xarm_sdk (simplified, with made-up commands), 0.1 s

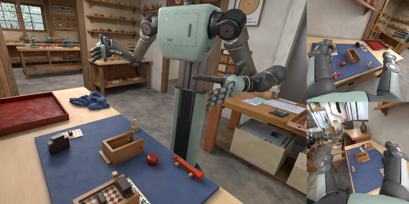R 397 -271 359, 49 87 -7, 86 -50 -6, 126, tips 0 -75 145, 23 74 147, 0 74 147, -23 74 147. L 394 266 299, 73 -68 -7, -65 -72 24, 126, tips 0 76 145, 23 -74 147, 0 -74 147, -23 -74 147. Base. Camera 967 470 460, -75 -56 -37, -61 79 5
right.set_servo_cartesian([397.3, -270.8, 358.6, -137.3, -84.6, 17.5])
right.set_gripper_position(850)
right.move_thumb(0.0, -75.3, 145.1)
right.move_index(23.0, 73.6, 146.7)
right.move_middle(0.0, 73.6, 146.7)
right.move_ring(-23.0, 73.6, 146.7)
left.set_servo_cartesian([393.9, 265.5, 299.4, 106.7, -75.2, 31.0])
left.set_gripper_position(850)
left.move_thumb(0.0, 75.8, 144.9)
left.move_index(23.0, -74.1, 146.5)
left.move_middle(0.0, -74.1, 146.5)
left.move_ring(-23.0, -74.1, 146.5)
base.move(0.0, 0.0, 0.0)

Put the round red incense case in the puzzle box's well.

right.set_servo_cartesian([396.6, -269.8, 359.1, -138.9, -84.7, 19.0])
left.set_servo_cartesian([393.4, 266.5, 299.3, 106.1, -75.2, 31.5])
base.move(17.9, -24.3, 2.2)
